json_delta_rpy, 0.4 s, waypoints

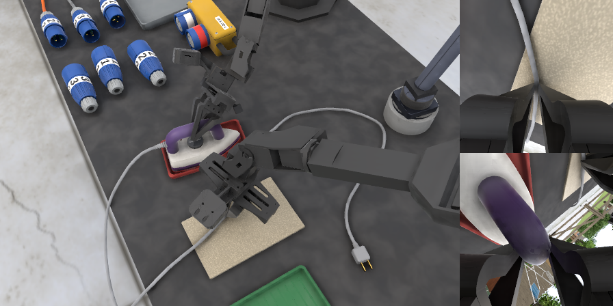R 456 -61 76, 72 41 -56, -1 81 58, 21. L 438 100 21, 29 -1 -96, -52 84 -17, 5. Camera 487 439 743, -11 -54 -84, -95 29 -7

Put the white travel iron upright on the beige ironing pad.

{"right": {"position": {"x": 0.0, "y": -0.3, "z": 0.1}, "rotation": {"roll": -0.1, "pitch": 0.4, "yaw": -0.6}, "grip": 0.18}, "left": {"position": {"x": -1.1, "y": 1.4, "z": -0.1}, "rotation": {"roll": -0.1, "pitch": 0.0, "yaw": -0.1}, "grip": 0.00}}
